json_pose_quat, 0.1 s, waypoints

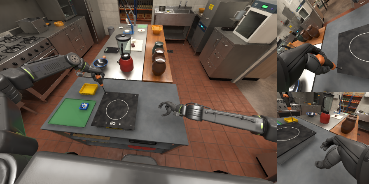R 418 -115 173, -13 51 -85, 97 25 1, 44, tips 12 11 104, 20 67 105, 5 68 105, -8 34 55, -18 33 50. L 580 334 258, -2 3 -100, -62 79 3, 26, tips 13 -18 105, 20 -57 106, 6 -57 105, -9 -36 47, -18 -35 43. Base. Head 6 51. Camera 129 9 721, 62 6 -78, 10 -99 0
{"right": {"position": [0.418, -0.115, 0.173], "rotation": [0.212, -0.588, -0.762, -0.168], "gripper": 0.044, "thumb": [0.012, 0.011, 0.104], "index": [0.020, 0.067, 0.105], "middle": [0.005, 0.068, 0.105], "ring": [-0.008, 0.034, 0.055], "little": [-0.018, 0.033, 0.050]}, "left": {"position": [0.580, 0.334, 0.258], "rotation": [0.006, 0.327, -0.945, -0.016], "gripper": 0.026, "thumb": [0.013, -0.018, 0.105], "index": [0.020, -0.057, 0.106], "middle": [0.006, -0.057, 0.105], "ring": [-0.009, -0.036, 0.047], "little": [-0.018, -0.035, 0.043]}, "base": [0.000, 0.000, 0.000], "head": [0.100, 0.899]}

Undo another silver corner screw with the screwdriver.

{"right": {"rotation": [0.211, -0.589, -0.762, -0.168], "index": [0.020, 0.068, 0.105], "middle": [0.005, 0.067, 0.105]}, "left": {"position": [0.580, 0.331, 0.259], "rotation": [0.001, 0.116, -0.993, -0.003], "gripper": 0.011, "thumb": [0.015, -0.039, 0.099], "index": [0.018, -0.046, 0.102], "middle": [0.005, -0.047, 0.101], "ring": [-0.008, -0.034, 0.048], "little": [-0.018, -0.034, 0.044]}}
